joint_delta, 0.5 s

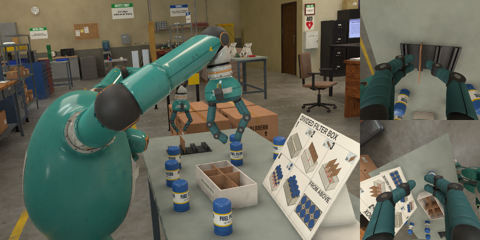R joints 105 101 -65 107 109 -106 -127, 380 -406 320, 11 -6 -99, -93 33 -13, 17, tips 0 -18 145, 12 16 146, -12 16 146. L joints 86 99 -85 93 -74 82 11, 399 509 114, -8 -1 -100, 100 1 -8, 23, tips 0 20 145, 12 -19 146, -12 -19 147. Torso joints 476. Base. Camera 120 -1267 576, 15 96 -23, 98 -17 -7

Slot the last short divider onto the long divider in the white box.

R500500500500500500500501t500500500i500500500 L495498498500498492501501t500500500i500500500m500500500 B500500500
